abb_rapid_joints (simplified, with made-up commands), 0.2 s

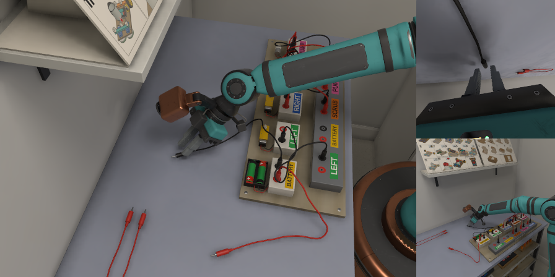R joints 8 9 107 40 31 -57, 846 -41 33, 63 24 -74, -35 94 0, 22. Camera 797 587 852, -1 -63 -78, -100 1 0
MoveAbsJ [8.4,8.8,107.2,39.5,31.3,-57.2], v10, fine, tool0;
g_MoveTo 22.2;

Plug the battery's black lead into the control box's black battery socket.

MoveAbsJ [8.1,9.6,108.0,41.3,29.3,-58.8], v80, fine, tool0;
